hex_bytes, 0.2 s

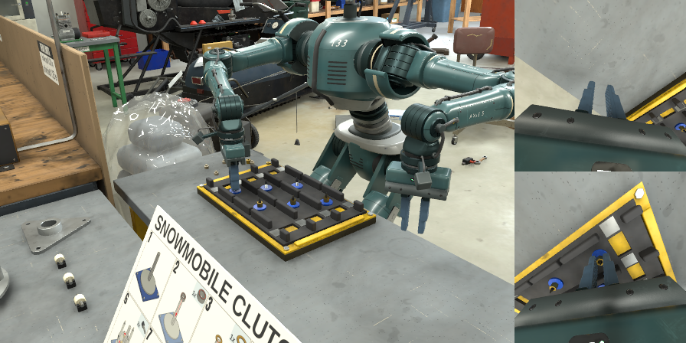R -86 532 1142, 0 100 -1, -21 1 98, 12. L 283 482 809, -1 100 -1, -89 0 45, 21. Base. Camera 585, -2 40 92, 100 5 0

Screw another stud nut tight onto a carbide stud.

7F77FE801801803D43F1F800800800800800800CFC800800800
